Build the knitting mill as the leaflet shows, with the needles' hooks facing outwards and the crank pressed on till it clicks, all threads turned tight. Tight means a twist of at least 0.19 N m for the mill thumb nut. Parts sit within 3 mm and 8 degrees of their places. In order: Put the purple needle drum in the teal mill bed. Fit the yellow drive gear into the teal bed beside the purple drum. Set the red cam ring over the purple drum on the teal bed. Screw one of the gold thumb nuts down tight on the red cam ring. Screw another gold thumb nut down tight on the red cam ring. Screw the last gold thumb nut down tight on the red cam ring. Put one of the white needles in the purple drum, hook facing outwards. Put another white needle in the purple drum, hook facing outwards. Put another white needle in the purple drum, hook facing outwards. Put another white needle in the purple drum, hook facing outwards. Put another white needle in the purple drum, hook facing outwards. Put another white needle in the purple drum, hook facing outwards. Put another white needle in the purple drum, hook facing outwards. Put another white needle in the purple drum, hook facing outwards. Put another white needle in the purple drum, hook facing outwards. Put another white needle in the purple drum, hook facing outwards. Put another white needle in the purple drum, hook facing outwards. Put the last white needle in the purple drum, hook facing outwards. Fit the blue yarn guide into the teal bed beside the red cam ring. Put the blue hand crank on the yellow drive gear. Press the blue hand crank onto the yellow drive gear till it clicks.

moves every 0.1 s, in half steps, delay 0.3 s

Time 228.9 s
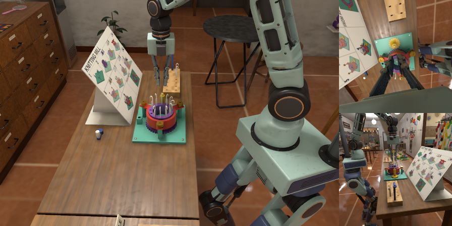C539 R492631468500600499599500512014e547521415

R534516626502420500500
R534516626502420500500
R531518622500422502500
R528516607500432502500
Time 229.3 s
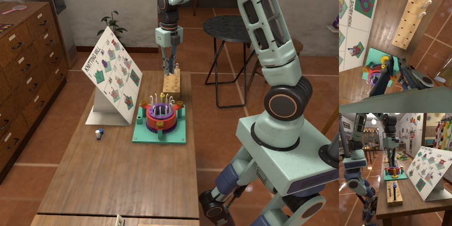C539 R499635496500600499576500566014e544528432

R526514593502442502500
R518524569502454500500
R511538549502466500500
R506558528502480500500
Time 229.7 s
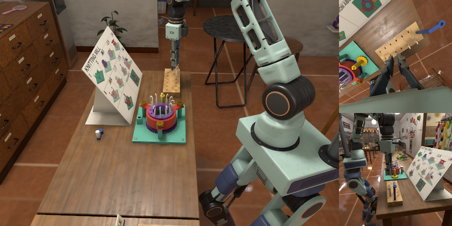C539 R506638522500600498529502596014e545539451

R503566512
R500556502
R500536500502500502486
R500518500
